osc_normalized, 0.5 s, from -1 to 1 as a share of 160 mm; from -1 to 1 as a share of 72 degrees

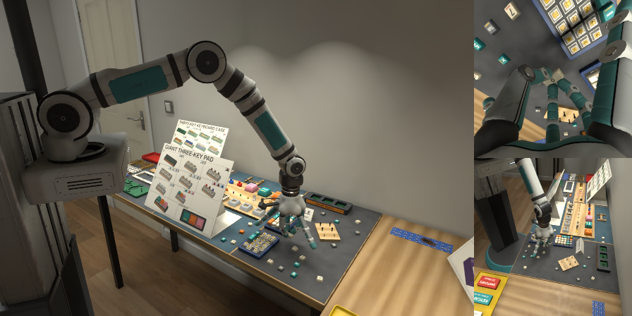R 659 -23 63, 0 1 -100, 82 57 0, 14, tips 0 -15 147, 107 -34 135, 9 13 147, -9 12 147, -109 -35 133. Base. Camera 255 -787 644, 26 90 -34, 96 -29 -2

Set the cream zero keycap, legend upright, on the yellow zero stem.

[-0.671, -0.035, -0.038, -0.003, -0.004, 0.017, 0.85, 0.000, 0.000, 0.000, 0.000, 0.000, 0.000, 0.000, 0.000, 0.000, 0.000, 0.000, 0.000, 0.000, 0.000, 0.000, 0.000, 0.000, 0.000]
